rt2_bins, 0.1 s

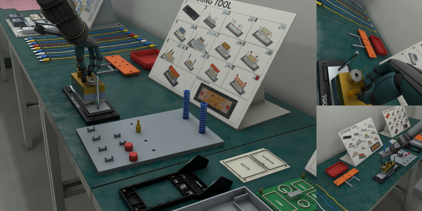R 447 73 90, 0 1 -100, 83 56 0, 18, tips 12 24 105, 18 55 105, 3 54 105. Base. Camera 176 -869 434, 42 81 -42, 89 -46 1

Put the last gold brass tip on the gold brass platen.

0 128 127 132 128 128 128 198 128 128 128 128 128 128 129 128 128 128 128 128
